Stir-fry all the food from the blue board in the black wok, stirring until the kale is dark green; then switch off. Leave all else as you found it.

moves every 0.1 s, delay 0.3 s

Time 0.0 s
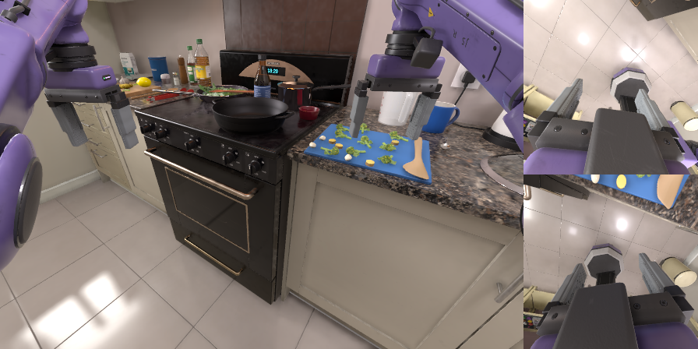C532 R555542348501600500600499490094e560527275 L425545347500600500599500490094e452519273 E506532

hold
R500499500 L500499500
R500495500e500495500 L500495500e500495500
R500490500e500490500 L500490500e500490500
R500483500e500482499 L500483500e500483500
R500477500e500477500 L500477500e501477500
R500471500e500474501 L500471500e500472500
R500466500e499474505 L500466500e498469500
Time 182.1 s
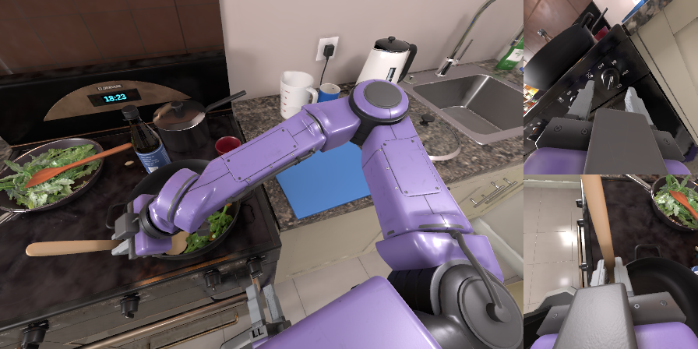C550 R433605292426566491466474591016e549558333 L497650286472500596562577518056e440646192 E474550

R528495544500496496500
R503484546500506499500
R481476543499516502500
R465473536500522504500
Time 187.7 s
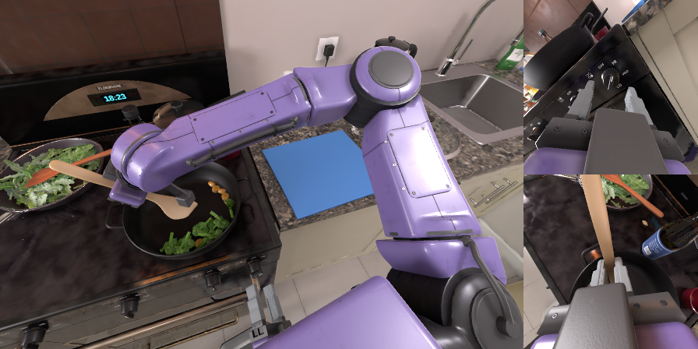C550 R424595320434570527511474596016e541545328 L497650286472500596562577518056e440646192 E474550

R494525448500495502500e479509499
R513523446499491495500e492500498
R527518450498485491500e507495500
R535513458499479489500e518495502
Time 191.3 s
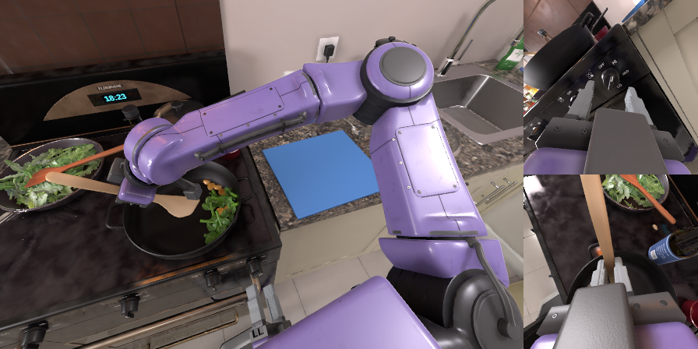C550 R424595318432570520502474596016e543543327 L498650286472500596562577518056e440646192 E474550

hold
hold
hold
R500500500501498505500
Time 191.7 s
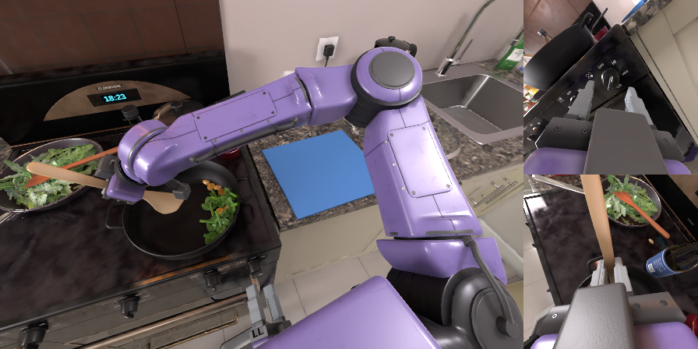C550 R420593319427565521503473596016e541544327 L497650286472500596562577518056e440646192 E474550

R499501503501497509500
R497507519502497514500
R497515537502498514500
R508523549501500509500
R521527551500503501500e525520508
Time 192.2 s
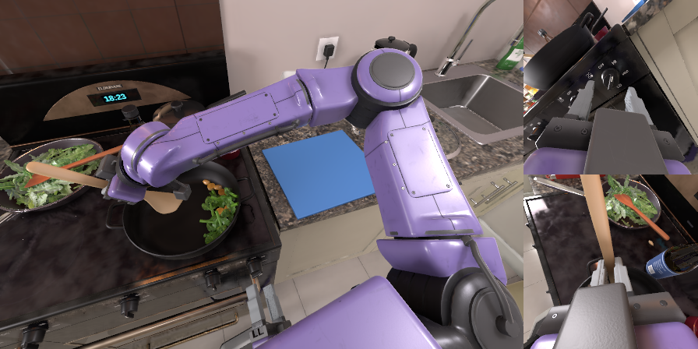C550 R420593320424562521503472596016e543547329 L497650286472500596562577518056e440646192 E474550

R531524544498509494500e523507503
R534518536497516490500
R531512527496521489500
R527509521496525489500
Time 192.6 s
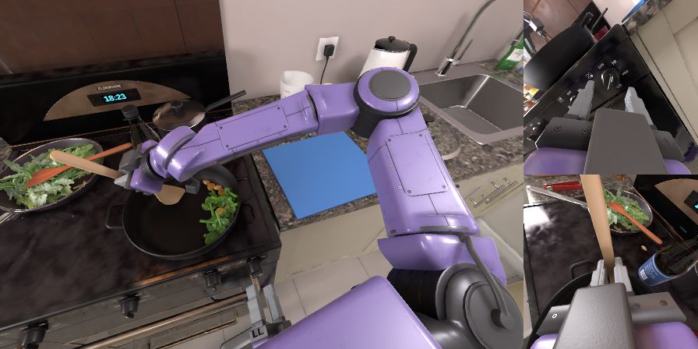C550 R422600333419555521506472596016e550554332 L497650286472500596562577518056e440646191 E474550

R523508515496526490500
R522507509496527491500
R524507496495525492500e488482493
R525507480495523493500e488480491
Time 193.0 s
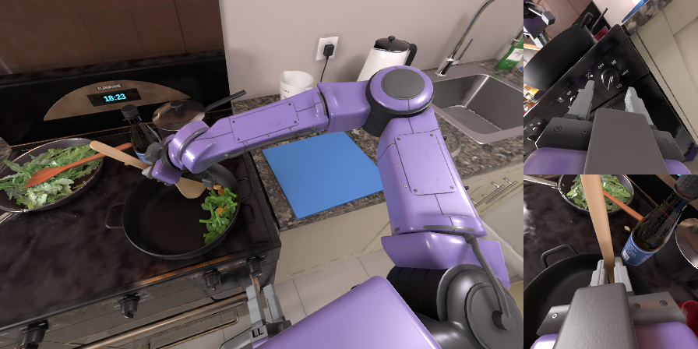C550 R432604341431564534522474594016e551550331 L497650286472500596562577518056e440646192 E474550

R519504461495516494500e485480490
R508500449496509495500e480479488
R491487448499497498500e481483490
R478477454501486500500e486490493
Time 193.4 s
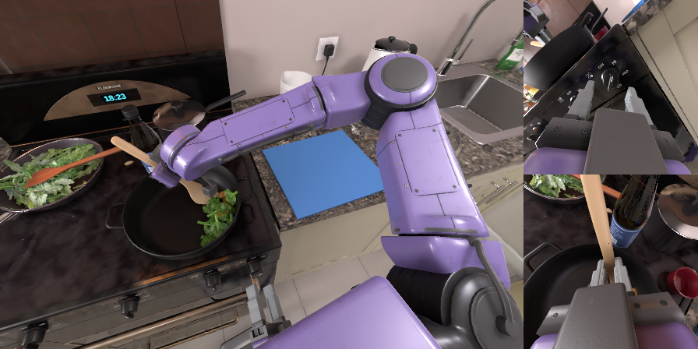C550 R439606340446571546544476587016e548545328 L497650286472500596562577518056e440646191 E474550

R468472465502478503500e492500499
R466474476503474505500
R467479485504474507500
R470483490504474509500
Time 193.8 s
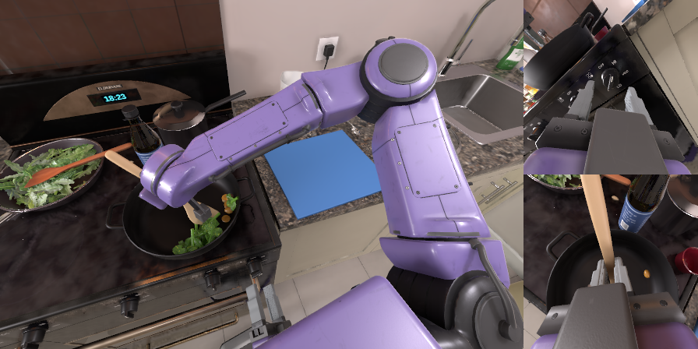C550 R437603326447573545541476588016e543541326 L497650286472500596562577518056e440646192 E474550

R471485493505475511500
R470487493505476513500
R468497484505483515500e492529510
R468509471505489515500e479532508
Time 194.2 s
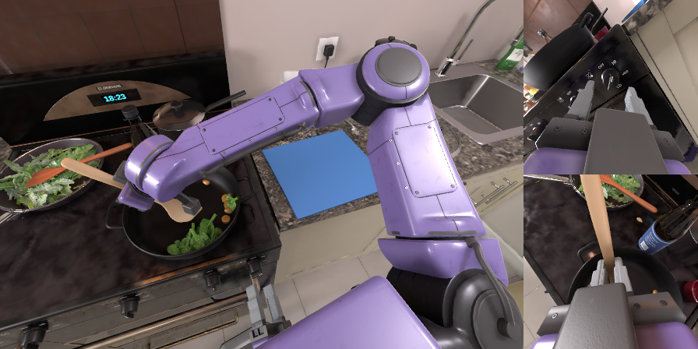C550 R427596320433567531519475595016e543545328 L497650286472500596562577518056e440646192 E474550

R481521456502494509500e476526505
R497526447500494501500e481514501
R516522446499490494500e494501499
R529518450498484490500
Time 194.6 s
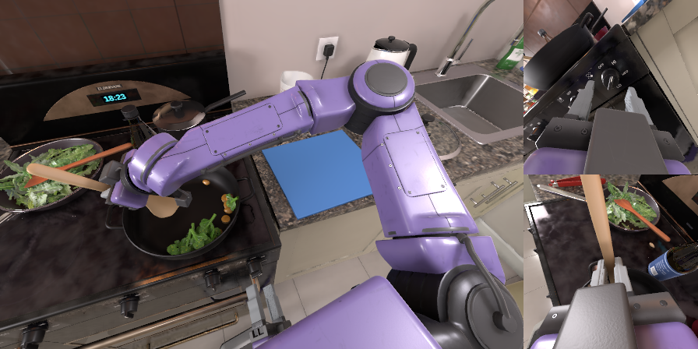C550 R417596315420556521505471596016e539553330 L497650286472500596562577518056e440646191 E474550

R536512459499479489500
R538510467499475489500
R538508475500474490500
R539507482500473491500e534496501
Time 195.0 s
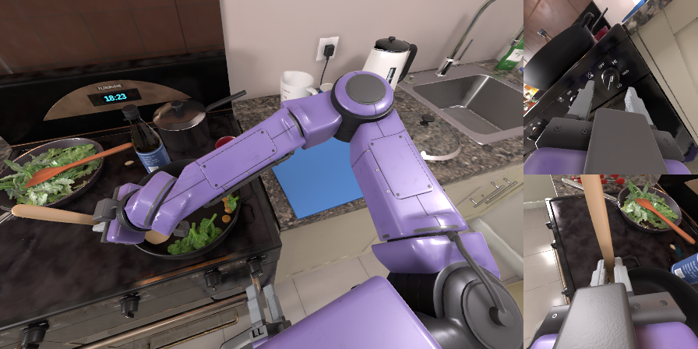C550 R421602300420559512494472596016e539552331 L497650286472500596562577518056e440646192 E474550

R545506494500475491500e543505503
R550505508501478492500e552514504
R549504526501484493500e555520503
R540500540501490494500
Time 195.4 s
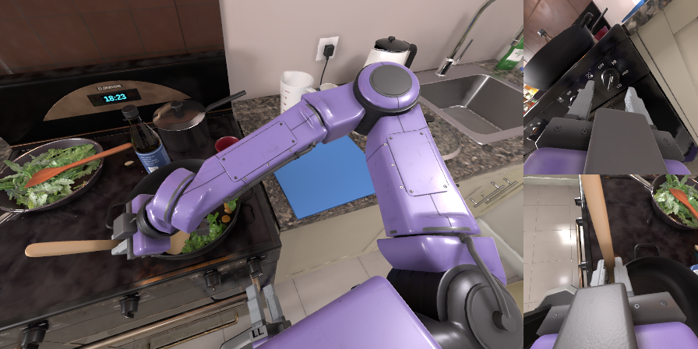C550 R433605292427568492467474591016e549550331 L497650286472500596562577518056e440646192 E474550

R516490545500501497500
R490478545499512500500
R469472539499521503500
R457472534499525505500e471472494
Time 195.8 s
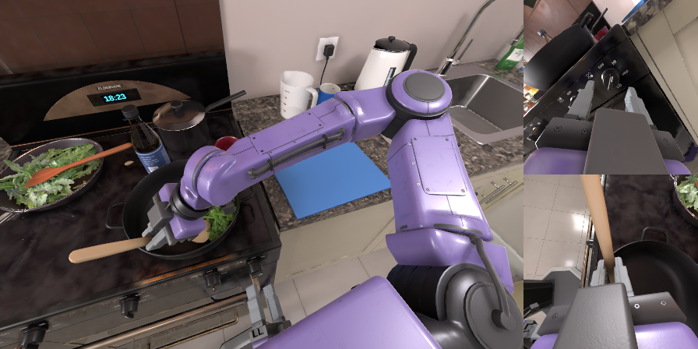C550 R446606299434573482451476583016e563555331 L497650286472500596562577518056e440646192 E474550

R454477528500526507500e466473493
R455482525500527509500e464477493
R456485523501526511500
R455487521502524514500
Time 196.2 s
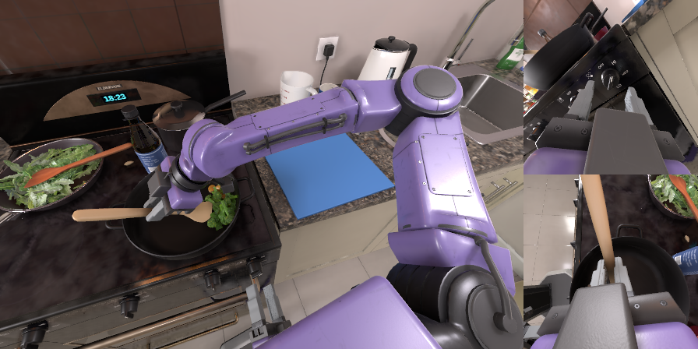C550 R438599311430571494467476592016e558548330 L497650286472500596562577518056e440646192 E474550

R452495518503518518500
R455505513504511520500
R479518505502506512500
R509527497499502500500
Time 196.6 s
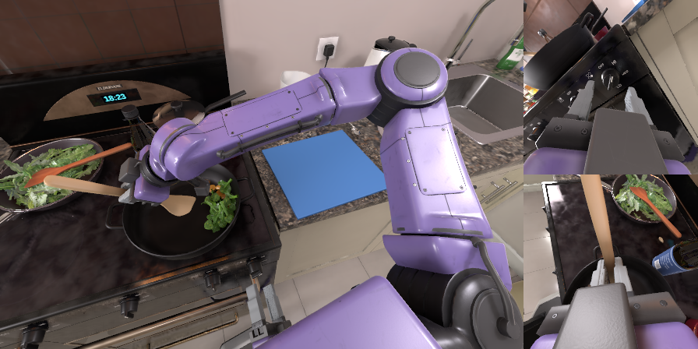C550 R425595318424563514495473596016e546544328 L497650286472500596562577518056e440646192 E474550

R539527490497501489500e519493499
R557525485496500481500e529480494
R565520483495500478500e534475491
R561514484495500479500e533476490
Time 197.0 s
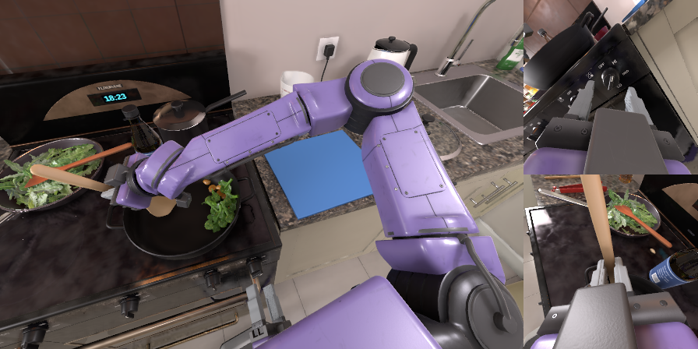C550 R419600319419555520505472596016e544548329 L498650286472500596562577518056e440646191 E474550

R533496492
R500478500498500494500
R467468508501500503500
R448468512502500511500
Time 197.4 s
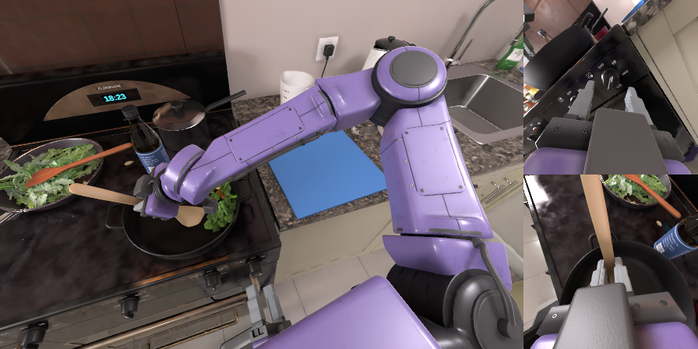C550 R437605315431570518500475597016e553542327 L497650286472500596562577518056e440646192 E474550

R447473512504500515500e473507502
R457480510504500517500
R473486507503500513500
hold
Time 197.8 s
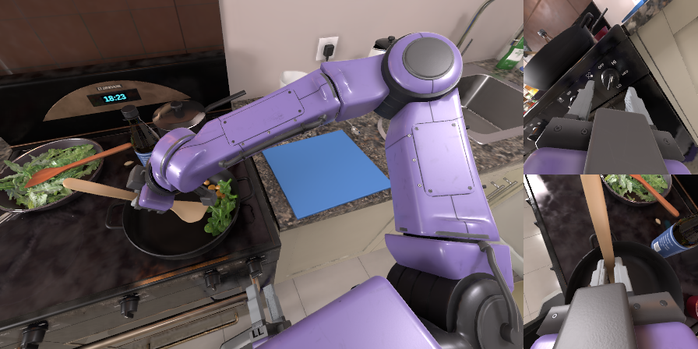C550 R429597317430569518500475597016e546539326 L497650286472500596562577518056e440646192 E474550

hold
hold
hold
R500500500
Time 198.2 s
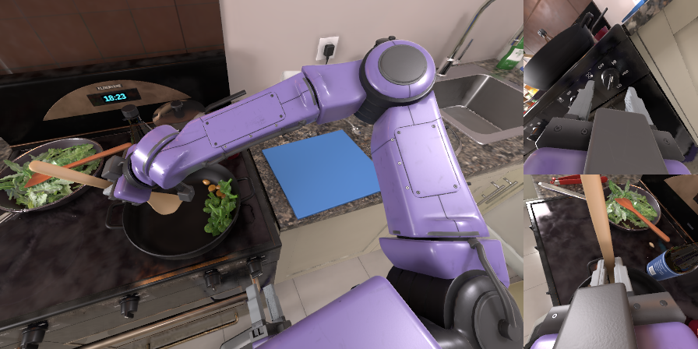C550 R420593319422559520503473596016e543542327 L497650286472500596562577518056e440646191 E474550

R500501502500500501500
R498504511501500504500
R497509523502500507500
R501518537
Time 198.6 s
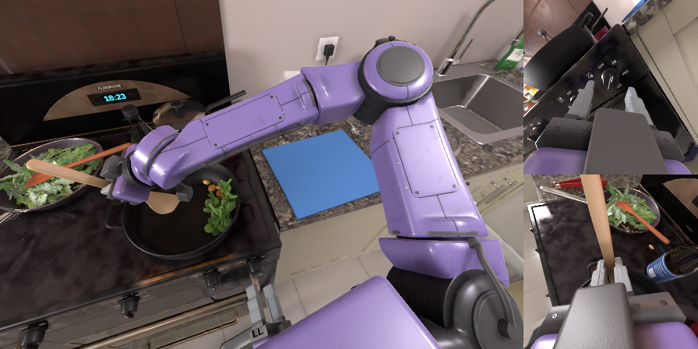C550 R420593319422559520504473596016e543542327 L497650286472500596562577518056e440646192 E474550

R508525546
R520526547499505498500
R530522542498510493500
R534515534497516490500
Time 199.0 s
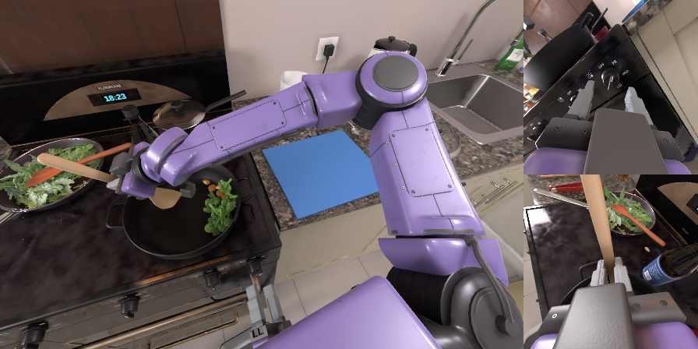C550 R420597328418554521505471596016e546548330 L497650286472500596562577518056e440646192 E474550

R533511526496521489500
R528509520496524490500
R523508515496525491500e492486494
R521507508495526491500e488485493
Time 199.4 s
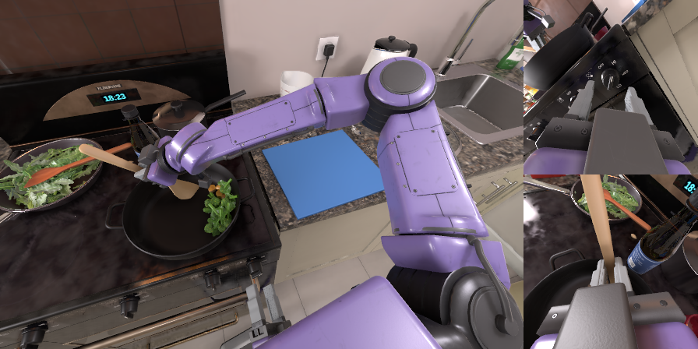C550 R429603339426560529515473595016e550547330 L497650286472500596562577518056e440646192 E474550

R522507500495526492500
R523507480495523492500
R522506462495517493500
R509497449497507495500e485478486
